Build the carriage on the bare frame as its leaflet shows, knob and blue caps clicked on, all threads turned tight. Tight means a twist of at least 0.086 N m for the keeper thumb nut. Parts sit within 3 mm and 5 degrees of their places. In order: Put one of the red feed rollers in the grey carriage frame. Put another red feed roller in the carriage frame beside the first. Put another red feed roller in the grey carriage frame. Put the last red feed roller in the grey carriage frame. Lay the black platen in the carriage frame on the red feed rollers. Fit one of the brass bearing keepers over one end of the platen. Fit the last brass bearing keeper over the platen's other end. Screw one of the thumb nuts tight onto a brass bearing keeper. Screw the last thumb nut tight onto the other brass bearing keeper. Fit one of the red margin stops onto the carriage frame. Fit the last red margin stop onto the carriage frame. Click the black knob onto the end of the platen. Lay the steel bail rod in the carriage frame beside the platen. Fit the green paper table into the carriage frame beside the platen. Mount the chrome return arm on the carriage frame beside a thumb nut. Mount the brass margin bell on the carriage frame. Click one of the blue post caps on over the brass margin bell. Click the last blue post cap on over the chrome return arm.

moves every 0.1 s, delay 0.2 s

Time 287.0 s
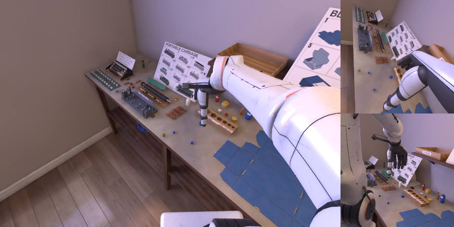C545 R534619380500600501498499600136t521485675i530648677m506649678r482650673l460647646e540531247

hold
B500501499
B501505497
R500500499 B502511494
R499500500 B503517491
B503522488
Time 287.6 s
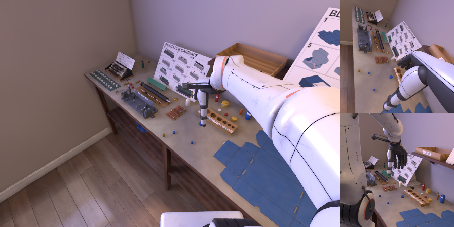C545 R534619380500600501498499600136t521485675i530648677m506649678r482650673l460647646e540531247

B504527485
B505532483
B506537480
B507541477
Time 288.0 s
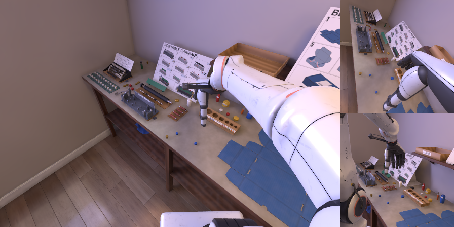C545 R534619381500600501498499600136t521485675i530648677m506649678r482650673l460647646e539531247

B508545475
B509550472
B509553470
B510556469
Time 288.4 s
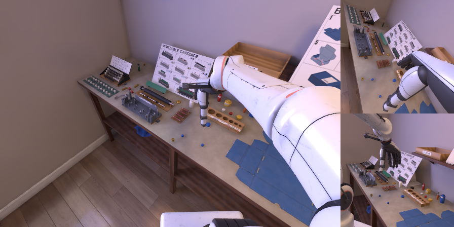C545 R534619381500600501498499600136t521485675i530648677m506649678r482650673l460647646e542531247

B511560467
B512564465
B512565464
B512567463
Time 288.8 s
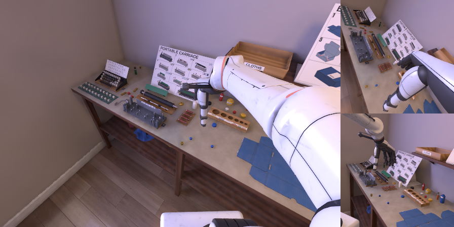C545 R534619381500600501498499600136t521485675i530648677m506649678r482650673l460647646e543531246

B512568462
B513570460
B514572459
B513572460
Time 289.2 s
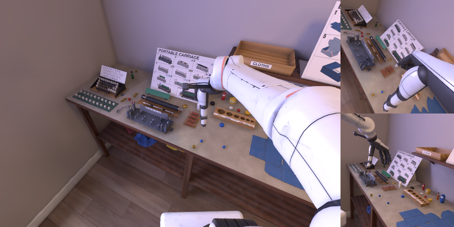C545 R534619381500600501498499600136t521484675i530648677m506649678r482650673l460647646e539531247

B513572460
B513571461
B513571461
B513570461
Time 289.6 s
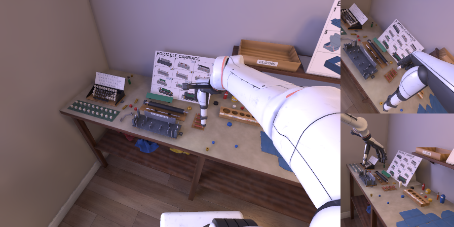C545 R534619381500600501498499600136t521484675i530648677m506649678r482650673l460647646e544531247

B513569461
B513567462
B512565464
B511563465
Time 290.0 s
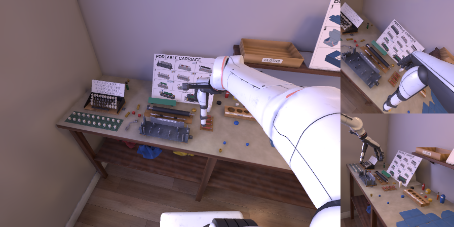C545 R535619381500600501498499600136t521484675i530648677m506649678r482650673l460647646e544531246

B510559467
B510556469
B510552471
B509549473
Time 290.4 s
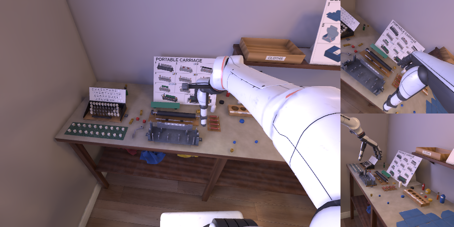C545 R534619381500600501498499600136t521484675i530648677m506649678r482650673l460647646e543531247

B507545475
B506540478
B506535480
B505531483
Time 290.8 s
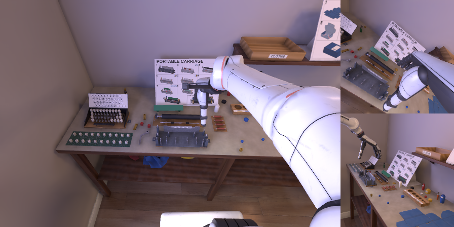C545 R535619380500600501498499600136t521484675i530648677m506649678r482650673l460647646e542531247

B504526486
B503520489
B503515491
B502510494
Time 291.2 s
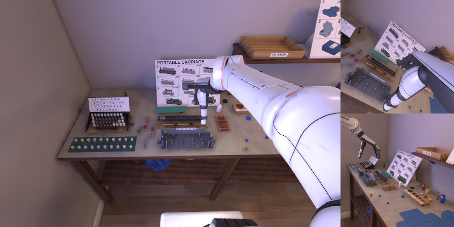C545 R535619380500600501498499600136t521484675i530648677m506649678r482650673l460647646e540531247

hold
hold
hold
hold
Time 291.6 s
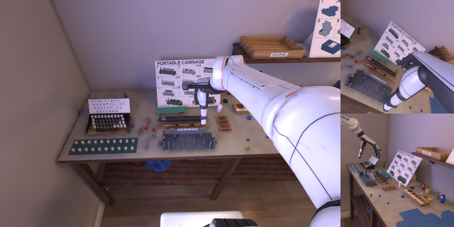C545 R535619380500600501498499600136t521484675i530648677m506649678r482650673l460647646e540531247

hold
R500501500
R500505500e500506500
R501513499e500514500
R501520499e500520500
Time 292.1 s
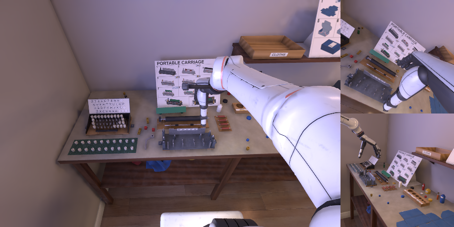C545 R534620381500600501498499600136t521484675i530648677m506649678r482650673l460647646e540531247

R500524500e500521501
R500525500e500520501
R501522499e500520500
R501519499e500520499
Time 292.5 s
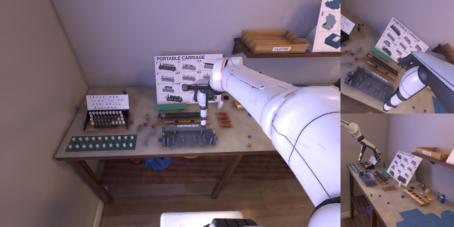C545 R534621381500600501498499600136t521484675i530648677m506649678r482650673l460647646e540531247

R500518500e500520499
R500518500e500520500
R500519500e500520500
R501520499e500520500
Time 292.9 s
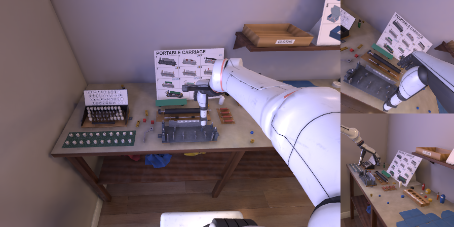C545 R534621381500600501498499600136t521484675i530648677m506649678r482650673l460647646e540530247

R501517499e500520499
R500512500e500520498
R500504500e500512499
hold
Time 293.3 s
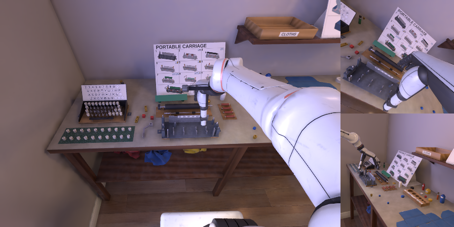C545 R534620380500600501498499600136t521484675i530648677m506649678r482650673l460647646e540530247

hold
hold
hold
hold
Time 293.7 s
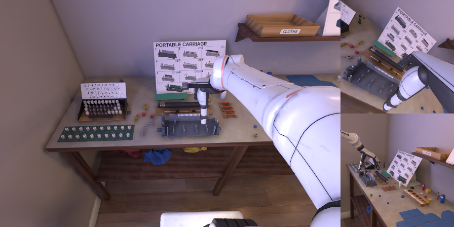C545 R534619381500600501498499600136t521484675i530648677m506649678r482650673l460647646e540531247

Ri499500500m500491500r500498500
Ri496500500m500463493r500472500l501489505
Ri493500499m501429466r501427480l505450508
Ri493500499m503428436r503414438l510415480
Rm503457444r503444427l509425439
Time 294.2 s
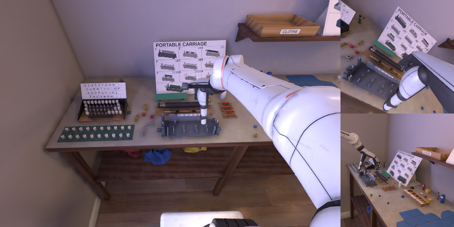C545 R534619380500600501498499600129t521485675i527648677m506622674r482630673l461639650e540531247

Rr502482451l507464438
Rm500497490r501499485l501496461
Rm500499493r501500497l500501491
Rr500500497l501500497
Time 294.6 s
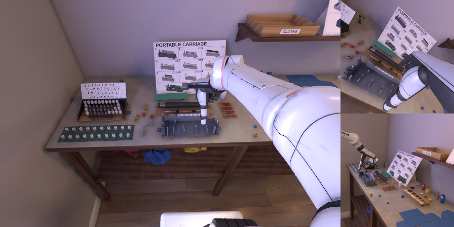C545 R534619380500600501498499600100t521484675i522648676m509563612r485556600l470554593e540531247

Rr500500497l500500498
Rr500500497
Rr500500497
Rr500501498l500501499
hold
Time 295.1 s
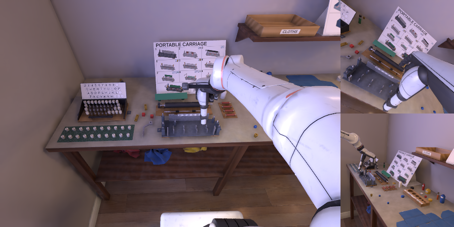C545 R534619380500600501498499600100t521484675i521648676m508562606r486556596l470555586e540531247

Rr500501499
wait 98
R502500500500501500500i500498501
R509501503500508500500t500506501i500487502
R516503506500515500500t500511502i500482502
R520503508500518500500t500512501i500486501
R521503509500520499500t500513500i500489500
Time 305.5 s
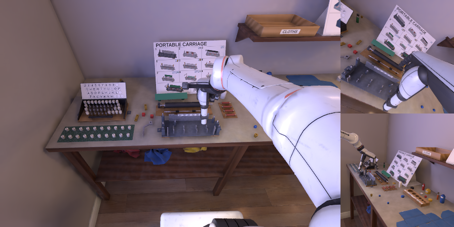C545 R536619381500600501503499600096t521486676i521644677m508562606r486557594l470556585e540531247

R522503509500520499500t500510500i500489500
R523503510501521499500t500511500i500490500
R523503509500522499500t500511500i500489500
R523503510500522498500t500510500i500489500
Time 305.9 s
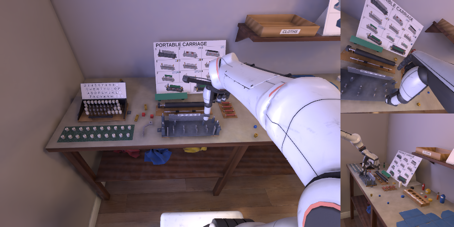C545 R546621385499600500535500594068t522503677i522622678m508562606r486557594l470556585e540530253

R524503510500521498500t500510500i500496500
R524503510500521499500t500510500i500496500
R524503509500522499500t500502500i500495500m500500499l500500499
R523503509500522498500t500511499i501483498m500500496r500500497l500500497
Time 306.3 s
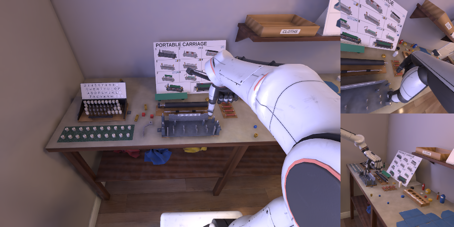C545 R555623389499600500560500580051t522515677i522612678m508562606r486557594l470556585e540530260

R523503509500522498500t500502500i500500499m501500500r499500500l501500500
R523504510500522499500t500502500m500500501r500500501l501500501
R524504510500522499500i499508501
R524504509500521499500
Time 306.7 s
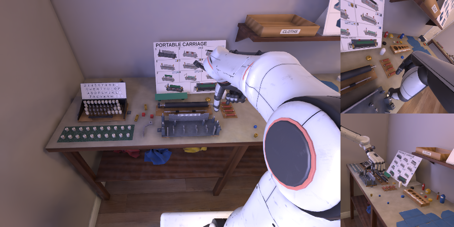C545 R565624393499600501583500556036t522525676i522602677m509562603r486557592l470556583e540531271

R523506509500521499500
R522509509499520499500
R518514507499517499500
R514517505500513499500
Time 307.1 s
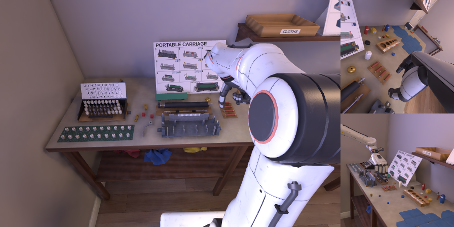C545 R575627398499600501597500526042t522523677i521610678m509562605r486557594l470556585e541533285

R509519502500508499500
R505519501500504500500
R502518500
R500516499
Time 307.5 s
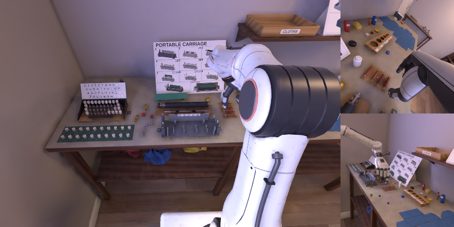C545 R581634400500600500600500506042t522523677i521610678m509562605r486557594l470556585e542537295

R500510498
hold
R500499499
hold
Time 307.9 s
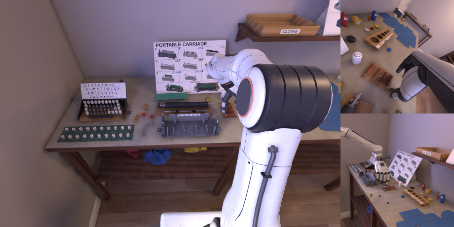C545 R582641400500600500600500505042t522523677i521610678m509562605r486557594l470556585e543539298

hold
hold
R500498499
R500498498
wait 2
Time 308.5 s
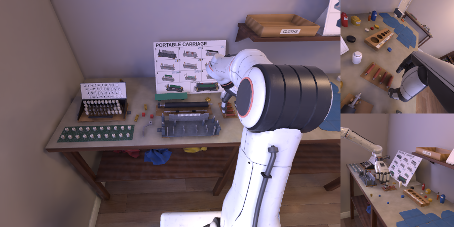C545 R582641400500600500600500505042t522523677i521610678m509562605r486557594l470556585e542539298

hold
R499509503501501500500
R497519507
R497520506
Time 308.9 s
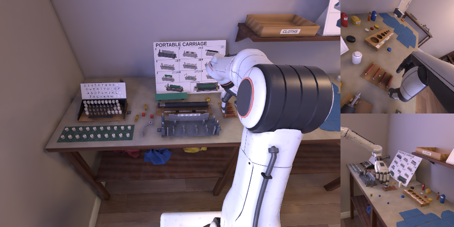C545 R582641401500600500600500505042t522523677i521610678m509562605r486557594l470556585e542538298

R499512502
R500505499
hold
hold
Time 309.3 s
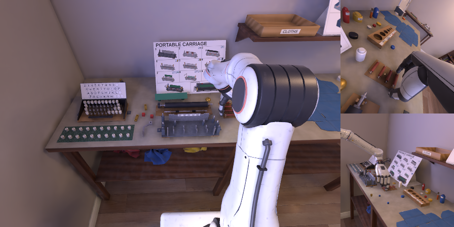C545 R581649403500600501600500504042t522523677i521610678m509562605r486557594l470556585e542541302

hold
Rt500505500i500497500
Rt500507500i500495500
Ri500495500
Rt500505500i500494500
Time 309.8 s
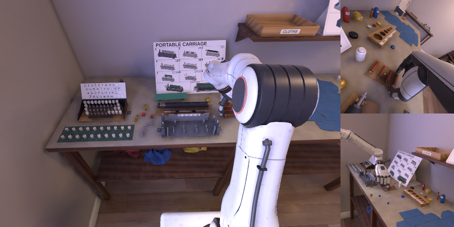C545 R581649403500600501600500504039t522525677i521608678m509562605r486557594l470556585e542541302

Rt499500500i500499500
Rt500502499i500497499m500500499r500500498l500500499
Rm500500497r500500497l500500497
Rt501504500i500496500m500500496r500500496
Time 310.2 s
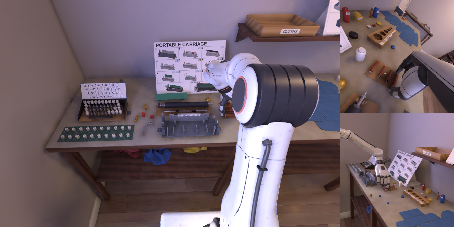C545 R581649403500600501600500504034t521528677i522606678m509562605r486557594l470556585e542541302

Ri500496500r500501497l500501497
Rt500503500m500500498r500501498
hold
R500498499m500500499r500500499
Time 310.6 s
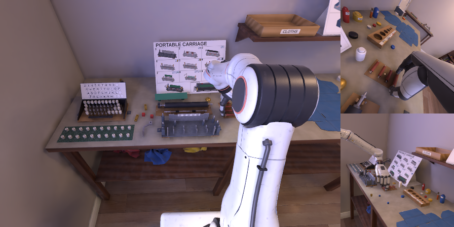C545 R581649403500600501600500504033t522529677i521605678m509562601r486558590l469556581e542541302

R500492499
R500482499
R500469499
R498459499
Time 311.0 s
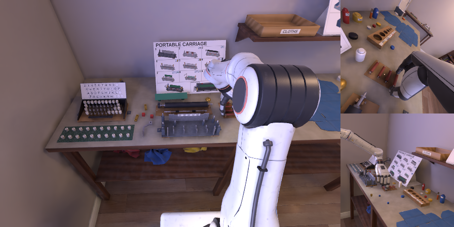C545 R581645402500600501600500504033t521529677i521605678m509562600r486558589l469557580e542540301

R489459493
R477466486
R465479479
R458493475
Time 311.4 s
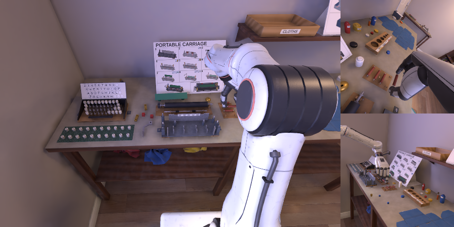C545 R577630400500600501600500504033t521529677i521605678m509562600r486558589l469557580e541537296

R454499472
R454500472
R455501472
R456503473
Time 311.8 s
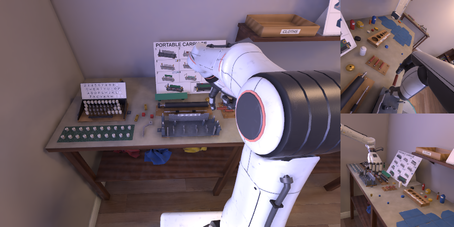C545 R557627389501600502600499504033t521529677i521605678m509562600r486558589l469557580e537533283

R461511476
R470520481
R482528489
R493530495
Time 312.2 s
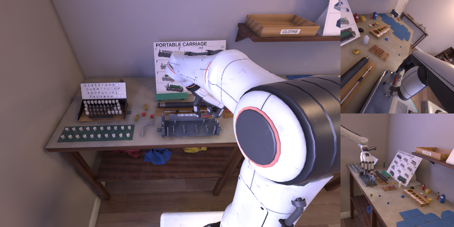C545 R540631379501600502600499504033t521529677i521605678m509562600r486558589l469557580e535532278

R499519498
hold
R500500499
hold
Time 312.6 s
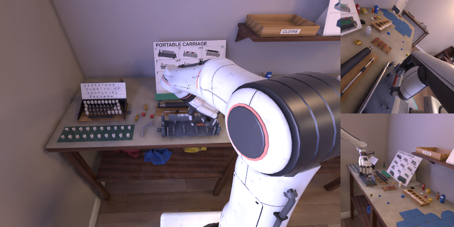C545 R538640377500600501600500504033t521529677i521605678m509562600r486558589l469557580e533533281

R500500499500500499500
R500501500500500493500
R499503502500500488500
R498504501501500490500
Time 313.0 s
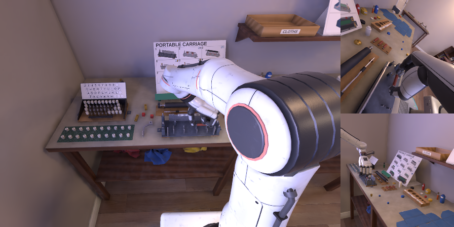C545 R538640378504600501600496504033t521529677i521605678m509562600r486558589l469557580e532533282

R499504500501500495500
R499502499500500498500
R498501499500500500500
R499501499500500504500
